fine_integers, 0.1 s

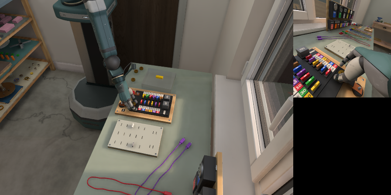R 530 462 745, -8 46 -88, 99 17 0, 20, tips 13 20 125, 15 66 126, 6 43 74. Base. Camera 1184 657 1533, -67 -14 -73, -20 98 -1
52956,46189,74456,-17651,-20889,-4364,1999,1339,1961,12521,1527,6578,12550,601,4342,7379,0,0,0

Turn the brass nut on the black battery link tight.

50558,45255,74535,-17457,-21028,-4312,1004,1639,3061,12421,1527,6610,12592,577,4349,7312,0,0,0
